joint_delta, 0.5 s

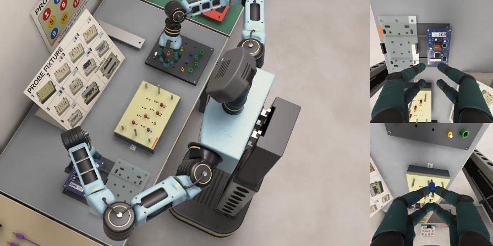R joints 79 77 -82 124 -69 72 33, 372 -187 169, -8 49 -87, -99 -17 0, 5, tips 19 -8 129, 19 12 130, -19 5 130, -19 -4 130. L joints 117 63 -119 106 -80 83 38, 461 299 179, 0 0 -100, 100 -2 0, 22, tips 19 19 131, 19 -19 131, -19 -19 131, -19 19 131. Torso joints 769. Base. Camera 11 568 1672, 12 -34 -93, -91 -42 4

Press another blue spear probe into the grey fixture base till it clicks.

R496276470479413448642495t500526482i500459468m500462467r500538467 L501501501501501501500501t500500500i500500500m500500500r500500500 B500500500
